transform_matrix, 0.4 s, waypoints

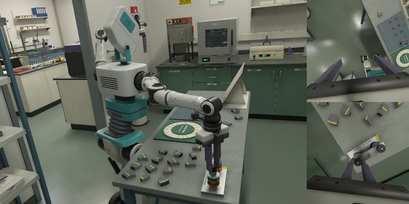R -175 -781 931, 0 0 -100, 96 -29 0, 28. L 437 243 1277, 0 0 -100, 0 -100 0, 128. Base. Camera -918 -1236 1519, 66 67 -32, 69 -72 -10
right matrix: 0.288 0.958 0.001 -0.175 0.958 -0.288 0.002 -0.781 0.003 0.001 -1.000 0.931; gripper: 0.028
left matrix: 1.000 0.000 0.001 0.437 0.000 -1.000 -0.001 0.243 0.001 0.001 -1.000 1.277; gripper: 0.128
base: 0.000 0.000 0.000

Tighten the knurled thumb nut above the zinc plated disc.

right matrix: 0.477 0.879 0.000 -0.174 0.879 -0.477 0.004 -0.781 0.004 -0.002 -1.000 0.931; gripper: 0.019
left matrix: 1.000 0.000 0.000 0.437 0.000 -1.000 0.000 0.243 0.000 0.000 -1.000 1.277
